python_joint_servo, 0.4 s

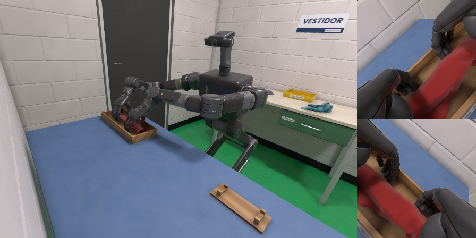R joints 59 60 -35 102 70 -69 14, 566 -316 834, 2 12 -99, 96 29 5, 63, tips 15 8 124, 21 86 125, 4 86 125, -12 86 121, -28 88 109. L joints 101 -5 -93 74 54 -68 75, 566 -186 825, 2 -11 -99, -97 25 -5, 63, tips 15 -8 124, 21 -85 126, 4 -86 125, -13 -86 122, -26 -82 111. Torso joints 163. Base. Camera 980 582 1266, -63 -66 -41, -74 67 7
right.servo_j([1.029, 1.051, -0.609, 1.772, 1.223, -1.211, 0.238])
right.gripper.move(0.063)
right.move_thumb(0.015, 0.008, 0.124)
right.move_index(0.021, 0.086, 0.125)
right.move_middle(0.004, 0.086, 0.125)
right.move_ring(-0.012, 0.086, 0.121)
right.move_little(-0.028, 0.088, 0.109)
left.servo_j([1.762, -0.095, -1.620, 1.298, 0.949, -1.181, 1.311])
left.gripper.move(0.063)
left.move_thumb(0.015, -0.008, 0.124)
left.move_index(0.021, -0.085, 0.126)
left.move_middle(0.004, -0.086, 0.125)
left.move_ring(-0.013, -0.086, 0.122)
left.move_little(-0.026, -0.082, 0.111)
torso.move(0.163)
base.move(0.000, 0.000, 0.000)

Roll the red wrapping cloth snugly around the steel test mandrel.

right.servo_j([1.054, 1.046, -0.605, 1.768, 1.232, -1.237, 0.238])
left.servo_j([1.796, -0.091, -1.586, 1.312, 0.978, -1.218, 1.296])
left.move_index(0.021, -0.086, 0.126)
left.move_middle(0.004, -0.086, 0.126)
left.move_ring(-0.013, -0.086, 0.121)
left.move_little(-0.027, -0.088, 0.109)
